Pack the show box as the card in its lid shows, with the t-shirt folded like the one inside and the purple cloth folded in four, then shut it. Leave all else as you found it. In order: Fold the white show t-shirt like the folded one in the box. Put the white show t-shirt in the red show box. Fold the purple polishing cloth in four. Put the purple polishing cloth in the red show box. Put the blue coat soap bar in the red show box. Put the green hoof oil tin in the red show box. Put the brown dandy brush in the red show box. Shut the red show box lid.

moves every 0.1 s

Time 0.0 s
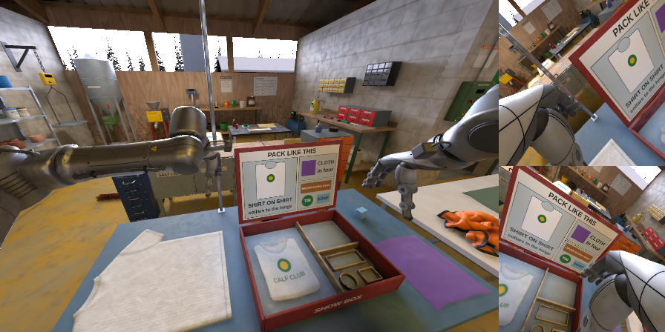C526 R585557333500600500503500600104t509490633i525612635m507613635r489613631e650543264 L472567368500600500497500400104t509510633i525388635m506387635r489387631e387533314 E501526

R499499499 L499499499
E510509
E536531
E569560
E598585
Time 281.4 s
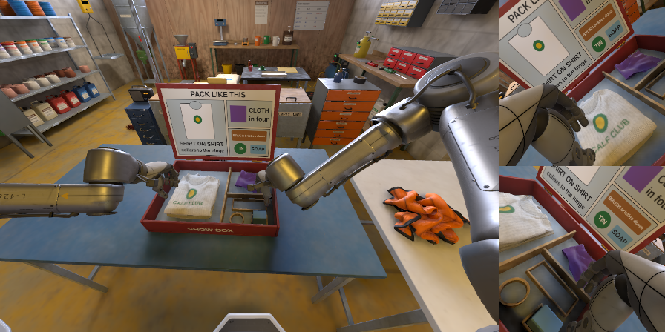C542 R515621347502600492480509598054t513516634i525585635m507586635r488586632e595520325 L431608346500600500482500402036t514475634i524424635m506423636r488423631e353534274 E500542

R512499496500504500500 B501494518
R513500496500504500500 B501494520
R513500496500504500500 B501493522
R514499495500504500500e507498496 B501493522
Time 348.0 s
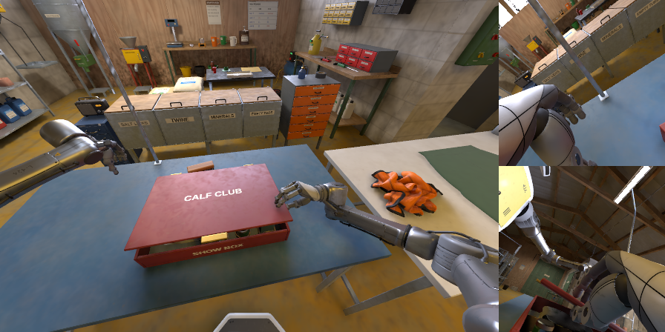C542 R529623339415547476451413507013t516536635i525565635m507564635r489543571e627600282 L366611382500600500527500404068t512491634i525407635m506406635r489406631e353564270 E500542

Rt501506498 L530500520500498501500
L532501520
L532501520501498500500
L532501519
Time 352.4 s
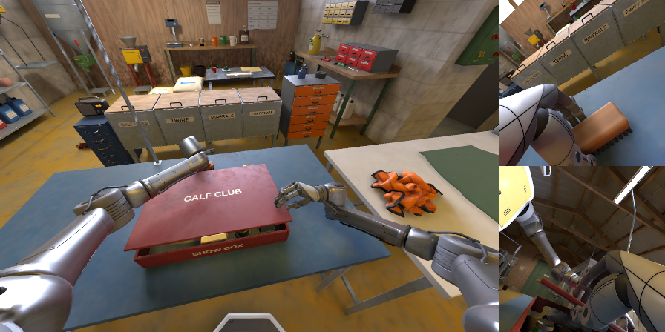C542 R529623338415546476451413507012t516537634i525565635m507564635r489543571e626600282 L434647417500600500538500407050t513482634i525417635m506416635r489416632e404593313 E500542

Lt501496500i500505500m500505500r500505500
Li500505500m500505500r500505500
Lt501496500i500499500m500505500r500505500
Lt500501500i500501500m501500500r500506500
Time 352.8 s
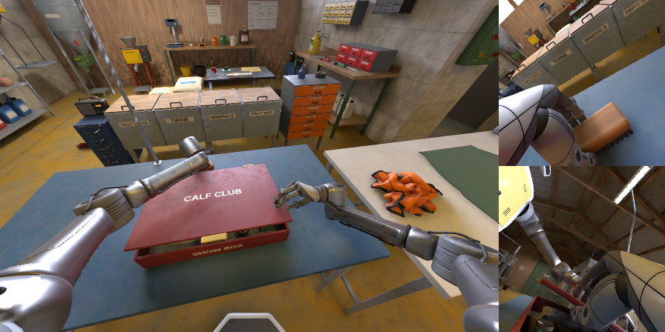C542 R529623338415546476451413507012t516537634i525565635m507564635r489543571e626600282 L434647417500600500538500407043t514480634i525421636m506422636r489422632e404593313 E500542

Lt501489499i500506499m500502499r500502499
Rt501505499 Lt502478495i499513497m500505498r500503499
Lt503470492i499516496m500508497r500505499
Lt502472493r500505499
Lt502472493i499517496m500509498
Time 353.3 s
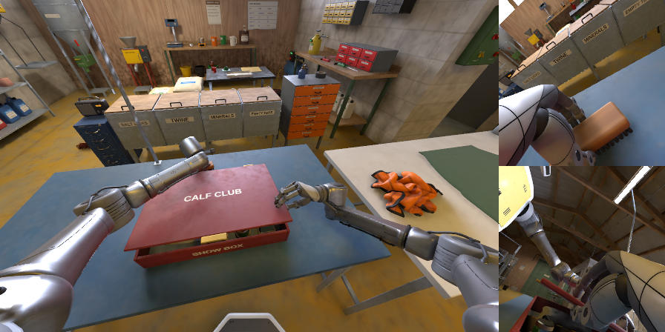C542 R529623338415546476451413507012t516536634i525565635m507564635r489543571e626600282 L434647417500600500538500407040t514478634i525423635m507422635r489423632e404593313 E500542

Lt502472493r500506499
Lt502472492
Rt501506499 Lt502471492
Lt502471492i498516496
Lt502471492
Lt502471492
Lt502471492
Lt502471492
Lt502471492
Rt501506498 Lt502471492
Lt502471492
Lt502471492
Lt502471492
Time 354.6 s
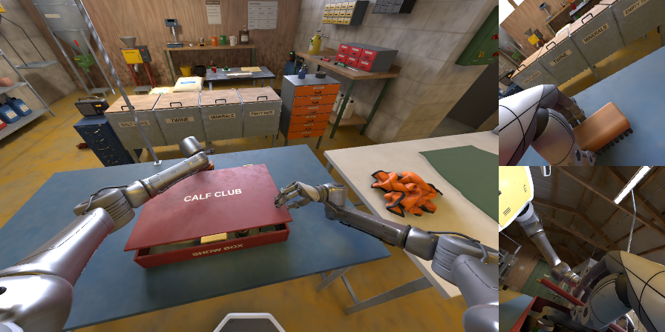C542 R529623338415546476451413507012t516537634i525565635m507564635r489543571e626600282 L434647417500600500538500407040t514479634i525423635m507423635r489423632e404593313 E500542

Lt502471492
L499497499t502471492
L499489499t502471492e499493504
L499479499t502471492e496489505
Rt501505499 L498470498t502471492
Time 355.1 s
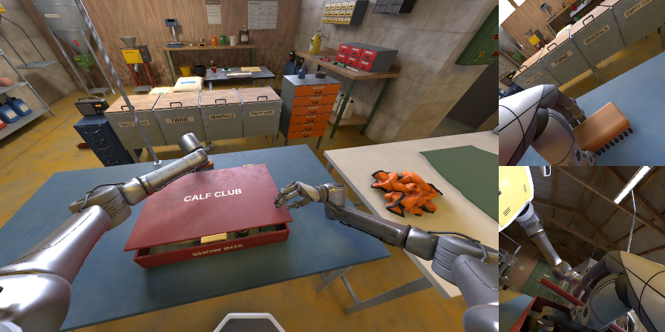C542 R529623338415546476451413507012t516537634i525565635m507564635r489543571e626600282 L434642417500600500538500407040t514479634i525423635m507423635r489423632e402591313 E500542

L496466497t502471492
L490464495t502471492
L483466492t502471492
L477470488499501500500t502471492
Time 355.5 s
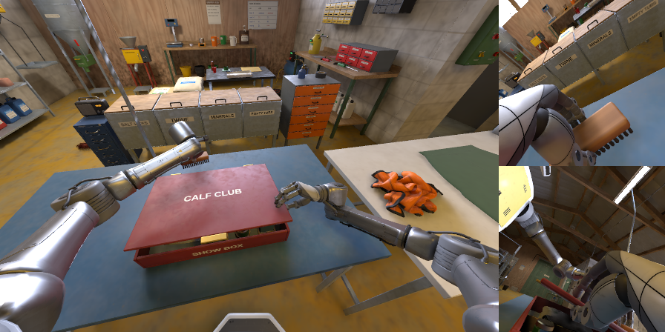C542 R529623338415546476451413507012t516536634i525565635m507564635r489543571e626600282 L429628415500600500538500407040t514479634i525423635m507423635r489423632e396586313 E500542

L473474485t502471492
L471479484500501500500t502471492e474488488
L471484484500502500500t502471492
L470487484t502471492
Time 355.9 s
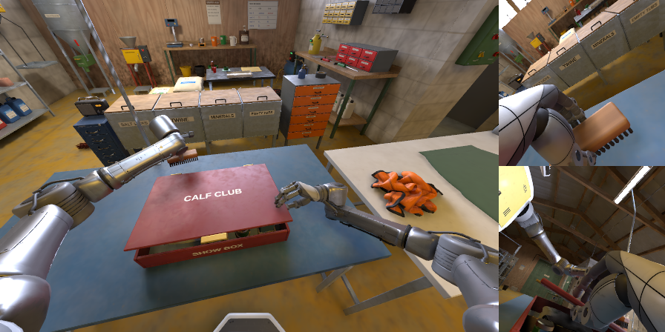C542 R529623338415546476451413507012t516536634i525565635m507564635r489543571e626600282 L417620409500600500535500406040t514479634i525423635m507423635r489423632e385581307 E500542

L469489484t502471492
L467490483500501500500t501471492
L466490482500502500500t501471492
L466491481t501471492
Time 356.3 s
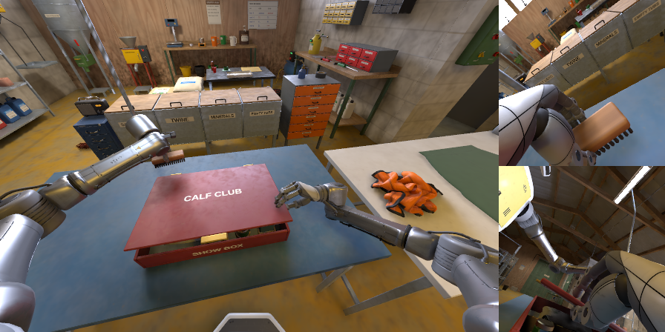C542 R529623338415546476451413507012t516536634i525565635m507564635r489543571e626600282 L404616402500600500534501406040t514479634i525423635m507423635r489423632e374578299 E500542

L466492481499501500500t501471492
L467494480499501500500t501471492
L469495479500502500500t501471492e479488477
L470497478500502500500t501471492
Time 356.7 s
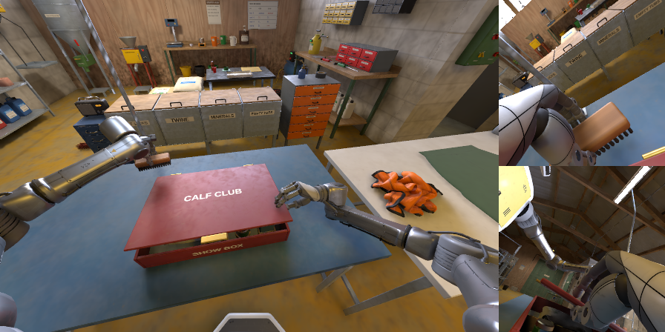C542 R529623338415546476451413507012t516536634i525565635m507564635r489543571e626600282 L392615395500600500532500405040t514479634i525423635m507423635r489423632e365574288 E500542

L472497478500502500500t501471492
L474498476500502500500t501471492
Rt501506498 L474498474500502500500t501471492
L476499472500502500500t501471492
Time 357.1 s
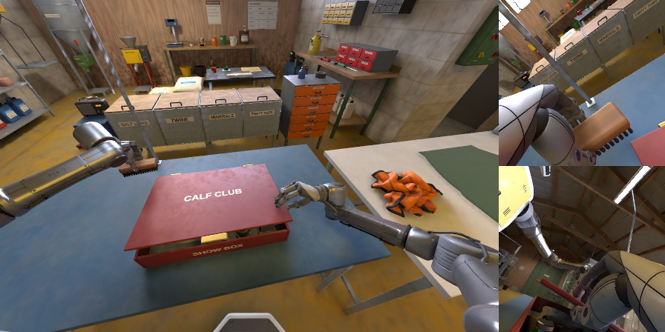C542 R529623339415546476451413507012t516536634i525565635m507564635r489543571e626600282 L379614384500600500529500404040t514479634i525423635m507423635r489423632e357570277 E500542

L477498471500502500500t501471492
Rt501506499 L478499469499502500500t501471492
L478498468499502500500t501471492
L480498467500502500500t501471492
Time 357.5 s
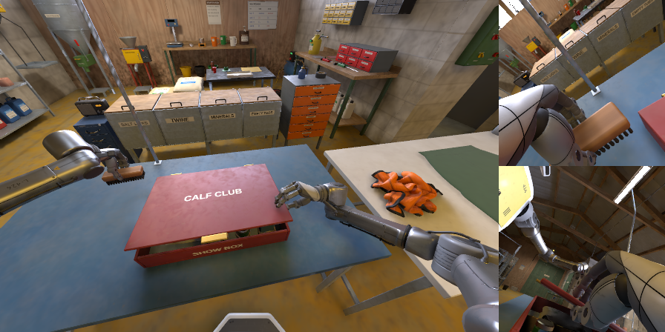C542 R529623339415546476451413507012t516536634i525565635m507564635r489543571e626600282 L371614373499600500526500403040t514479634i525423635m507423635r489423632e350563263 E500542

L481498467500503500500t501471492
L485499472t501471492
L490499479t501471492
L495499488t501471492
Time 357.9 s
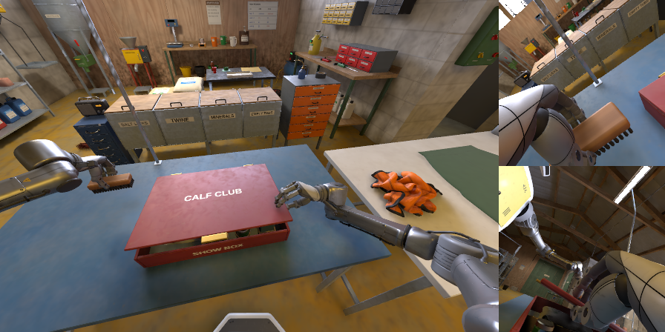C542 R529623339415546476451413507012t516536634i525565635m507564635r489543571e626600283 L364614362499600500523500403040t514479634i525423635m507423635r489423632e347554251 E500542

Lt501471492
Lt501471492
Rt501507498 Lt501471492
Lt501471492
Lt501471492
Lt501471492
Rt501506499 Lt501471492
L501499498t501471492
Lt501471492
Lt501471492
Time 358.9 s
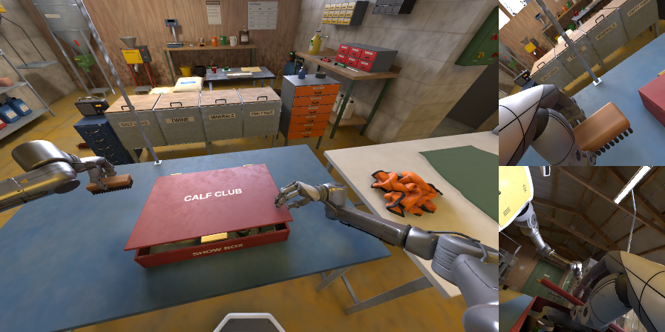C542 R529623339415546476451413507012t516537634i525565635m507564635r489543571e626600282 L364614361499600500524500403040t514479634i525423635m507423635r489423632e346553250 E500542

Lt501471492
R500496500499500500500 L501498498500501500500t500471492
R500491501497500500500 Lt500471492
R500485502495501501500 L501498497t500471492
R499480504493501501500 L501498495500501500500t500471492
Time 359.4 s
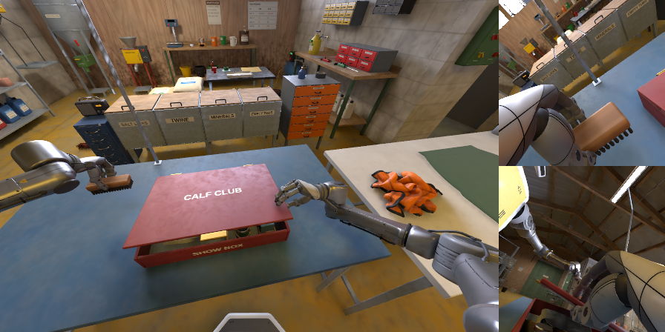C542 R529621339415545474451413509012t516536635i525565635m507564635r489543571e627599283 L364614361500600500523500403040t514479634i525423635m507423635r489423632e346552250 E500542

R499475506490501502500 L501498495t500471492
R499472508489501502500 L502499495t500471492
R498472509488501502500 L502499495500501500500t500471492
R498471511487502502500t501507498 L501499495t500471492
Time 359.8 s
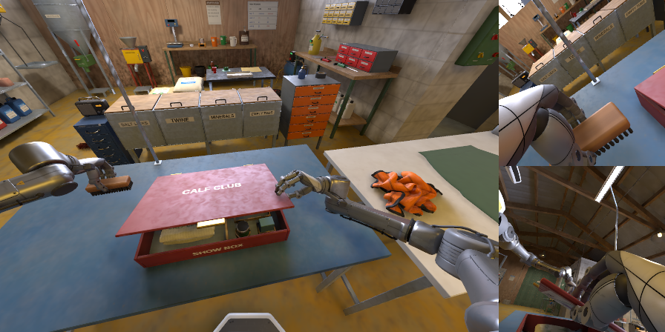C542 R529611342413539470453414523012t516536635i525565635m507564635r489543571e628596284 L364614359499600500522500402040t514479634i525423635m507423635r489423632e346551249 E500542

R498472512487502502500 L501498495500501500500t500471492
R498472513488502502500 L501498495t500471492
R498473514488503502500 L501498495500501500500t500471492
R497473515488503502500 L501499495t500471492
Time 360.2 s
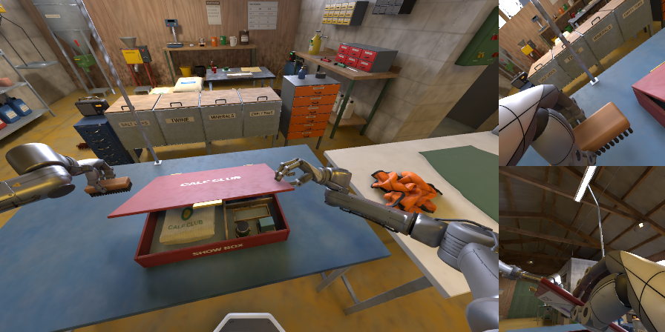C542 R528598348411530465457420541012t516536634i525565635m507564635r489543571e629592287 L365614358499600499520500402040t514479634i525423635m507423635r489423632e346549248 E500542

R497475516488503502500 L502499495500501500500t500471492
R497476517488503501500 L502498495501502500500t500471492
R497476518488503501500 L502498495t500471492
R497477519487503501500 L501499495500501500500t500471492
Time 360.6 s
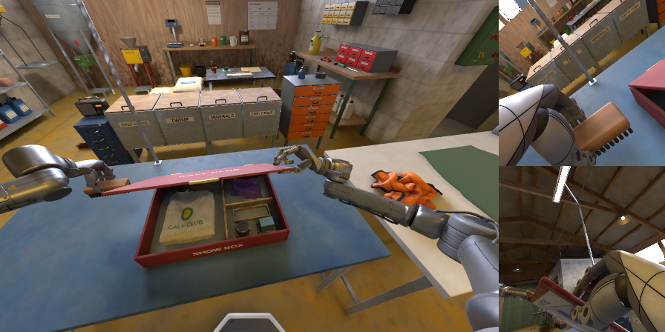C542 R527588355409522464460428557012t516536634i525565635m507564635r489543571e629588290 L365614356499600500518500402040t514479634i525423635m507423635r489423632e346547246 E500542

R497478520487504501500 L501499495t500471492e500494500
R497480521488504501500 L501499495t500471492
R497480521488504501500t501507498 L502498495500501500500t500471492
R496482522488504501500 L502499495t500471492
